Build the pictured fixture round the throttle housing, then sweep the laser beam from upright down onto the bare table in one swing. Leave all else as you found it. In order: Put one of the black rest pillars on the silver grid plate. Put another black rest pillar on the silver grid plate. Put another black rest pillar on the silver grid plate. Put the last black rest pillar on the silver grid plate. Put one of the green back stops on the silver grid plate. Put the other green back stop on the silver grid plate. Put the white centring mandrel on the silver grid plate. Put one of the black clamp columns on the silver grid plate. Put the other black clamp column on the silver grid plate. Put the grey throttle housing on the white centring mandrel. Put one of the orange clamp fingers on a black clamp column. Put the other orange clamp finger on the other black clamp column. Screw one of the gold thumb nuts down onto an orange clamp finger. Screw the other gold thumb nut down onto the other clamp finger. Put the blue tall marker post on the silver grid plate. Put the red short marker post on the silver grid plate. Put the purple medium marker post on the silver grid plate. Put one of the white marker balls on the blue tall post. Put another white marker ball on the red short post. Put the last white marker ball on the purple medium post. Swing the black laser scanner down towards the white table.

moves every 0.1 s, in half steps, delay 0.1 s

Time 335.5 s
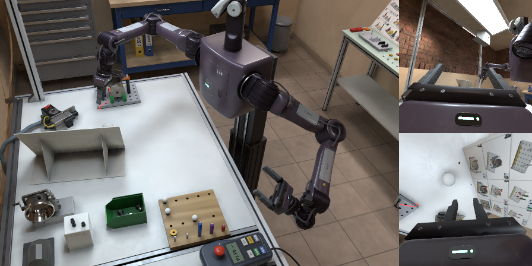C541 R394762602481594472500472404037e447698682 L559739469424443531537500593110e633730522

R592476408494440508500e483496481
R597480418498438506500e478492475
R599488430504438506500e472486466
R602496438508438504500e465488450
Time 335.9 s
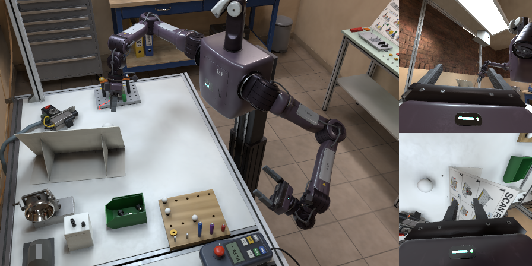C541 R414758582491593463546471416037e442696676 L559739469424443531537500593110e633731523

R602500446512440503500e462484439
R593512458516446503500
R578520471518454505500e464478430
R559524482514466503500e476470440
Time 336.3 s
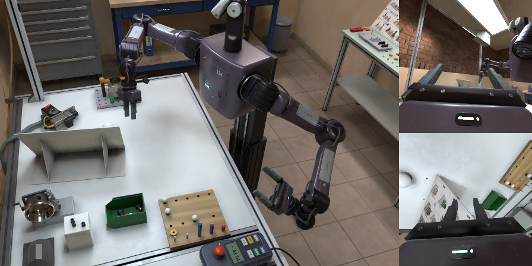C541 R433759572501595470575480437037e436693666 L559739469424443530537500593110e633732523

R537524490510478501500e485476459
R518514499506490500500e492488475
R506504502e497494492
R502500504500500500500
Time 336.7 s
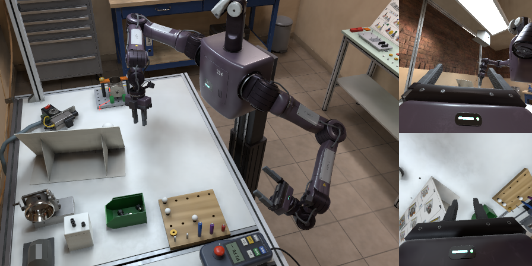C541 R442764568504598479586486451037e432689656 L559739469424443530537500593110e633730523

hold
hold
hold
R500500504
R498500506
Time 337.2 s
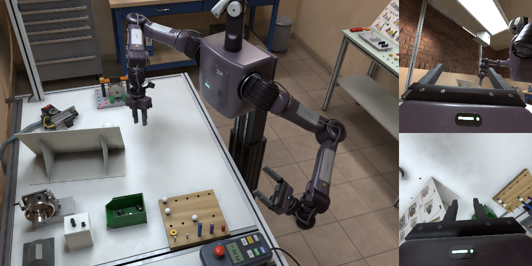C541 R442764569504598479586486451037e432688656 L559739469424443531537500593110e633731523

hold
hold
hold
hold
B502505504
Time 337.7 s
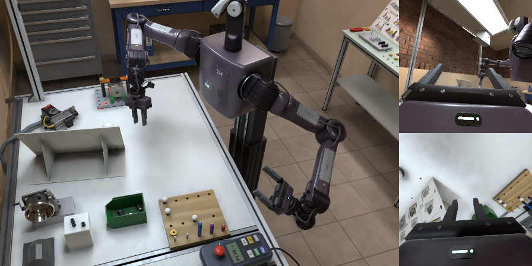C541 R442764569504598479586486451037e432688656 L559739469424443531537500593110e633731523

B505515512
B509529522
B512540530
B514547535
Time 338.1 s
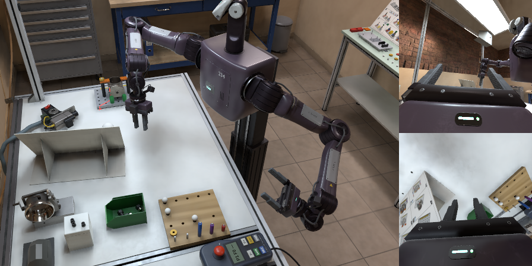C541 R445764557505598479588485455037e432688646 L567738463422444527533500594110e638731519

B515550538
B515548537
B512541532
B509531523
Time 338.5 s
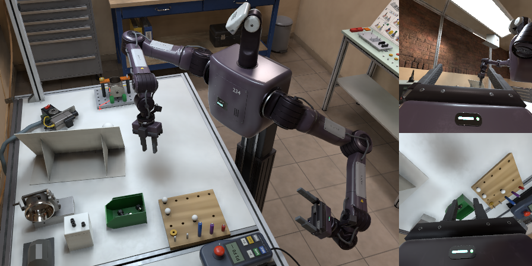C541 R459764522507598481593486465037e435688612 L591740442420443518522499598110e653730509

B506518514
hold
hold
hold
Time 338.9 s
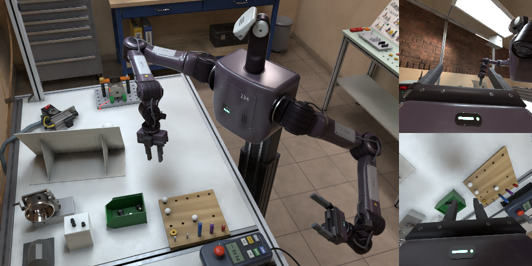C541 R463764514508598480594486468037e437689599 L597739438419443515519500598110e660730506

R502500500
hold
hold
hold
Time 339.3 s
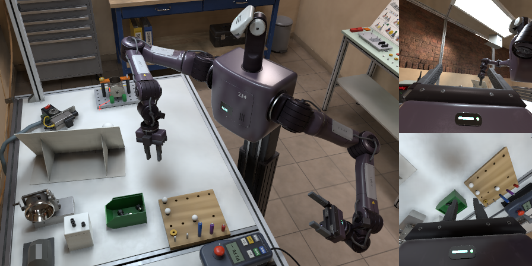C541 R463764514508598480594486468037e437688598 L597739438419443515519500598110e660731505

hold
hold
hold
R507510488502498502504
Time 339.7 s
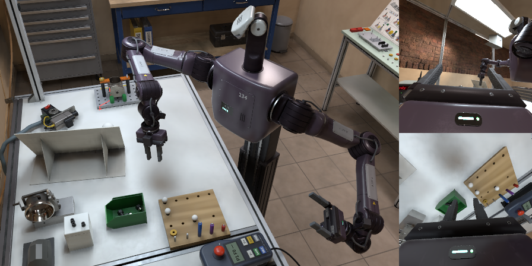C541 R463764514508598480594486468037e437688598 L597739438419443515519500598110e660731505

R516524469506498502500e496486440
R523540447510496505500e500480398
R528552430514496507500e506490370
R535562418516494507500e517508355
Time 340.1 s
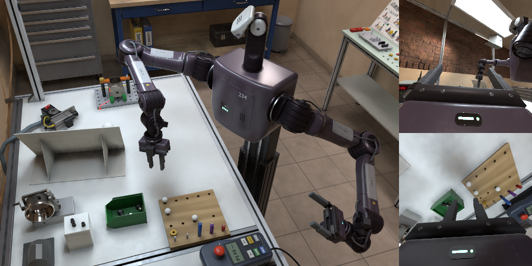C541 R467771505506599486595490470039e436686585 L597739438419443515519500598110e660731505

R535564414514494507500e531522356
R537564414512494505500e545528365
R537566414510494505500e556532375
R538566412506494504500e561536392
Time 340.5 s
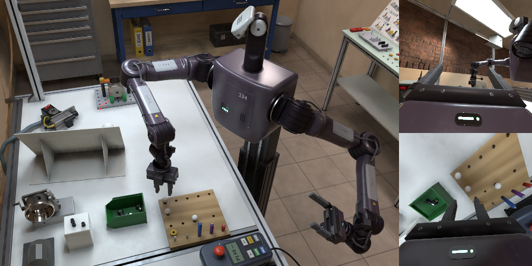C541 R475785485502600497596497473041e443690554 L597739438419443515519500598110e660730505

R535562414502494502500e570542402
R531554424e565536422
R524546439500496500500e560532438
R514534461e545528461
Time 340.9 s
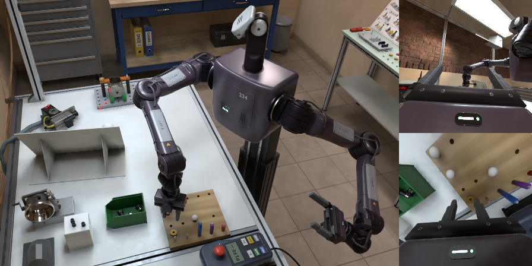C541 R483799467501600500597499477041e457698532 L597739438419443515519500598110e660730506

R507526482498498502500
R500520494
R500520502
hold
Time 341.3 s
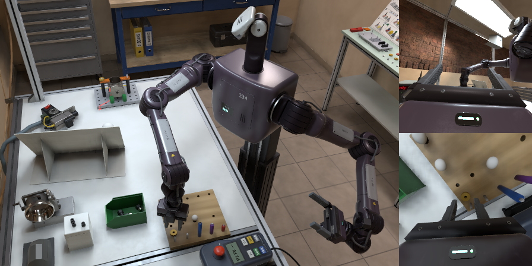C541 R484805463500600500598500479041e464703527 L597739438419443515519500598110e660731506

R500502502
hold
hold
hold
hold
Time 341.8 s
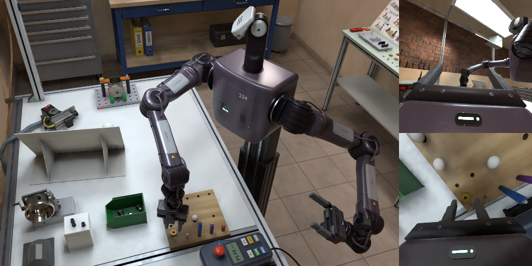C541 R484806463500600500598500478041e464704527 L597739438419443515519500598110e660731506

hold
R500516504
R500534502
R500540502500500498500
R500532502
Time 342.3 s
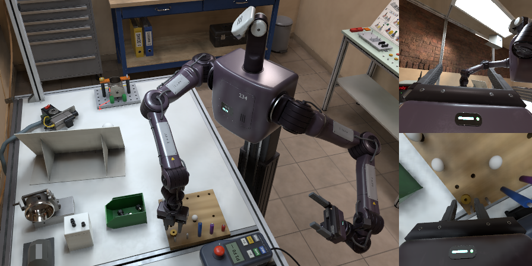C541 R484811462500600500598500478041e466707526 L597739438419443515519500598110e660731506

R500520504500500500500
hold
hold
R502498504500500500474
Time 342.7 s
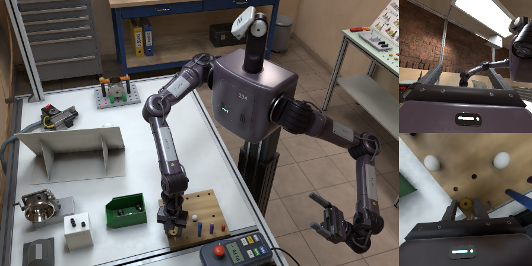C541 R484815463500600500598500478041e466709526 L597739438419443515519500598110e660731506

hold
R500498502
hold
hold
hold
